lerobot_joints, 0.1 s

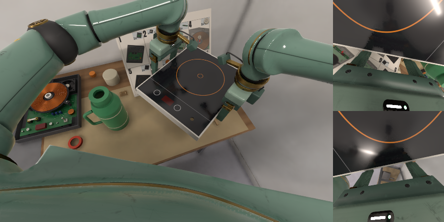R joints 85 40 -88 122 118 -111 58, 379 -144 192, -1 -1 -100, 86 -52 0, 90. L joints 81 19 -77 83 113 -125 -16, 524 98 192, 5 11 -99, -86 52 2, 90. Torso joints 368. Base. Camera 120 12 586, 46 9 -88, 18 -98 0
{"right_j1.pos": 85.4, "right_j2.pos": 40.3, "right_j3.pos": -87.8, "right_j4.pos": 121.6, "right_j5.pos": 117.6, "right_j6.pos": -111.1, "right_j7.pos": 58.4, "right_grip.pos": 82, "left_j1.pos": 80.7, "left_j2.pos": 18.6, "left_j3.pos": -77.0, "left_j4.pos": 82.6, "left_j5.pos": 113.1, "left_j6.pos": -124.9, "left_j7.pos": -16.5, "left_grip.pos": 82, "t1.pos": 368.2, "forward.pos": 0.0, "left.pos": 0.0, "turn_left.pos": 0.0}

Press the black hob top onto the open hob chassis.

{"right_j1.pos": 87.7, "right_j2.pos": 39.1, "right_j3.pos": -85.5, "right_j4.pos": 118.0, "right_j5.pos": 121.6, "right_j6.pos": -112.6, "right_j7.pos": 51.1, "right_grip.pos": 82, "left_j1.pos": 84.2, "left_j2.pos": 20.9, "left_j3.pos": -78.6, "left_j4.pos": 86.9, "left_j5.pos": 118.7, "left_j6.pos": -125.3, "left_j7.pos": -7.7, "left_grip.pos": 82, "t1.pos": 368.4, "forward.pos": 0.0, "left.pos": 0.0, "turn_left.pos": 0.0}
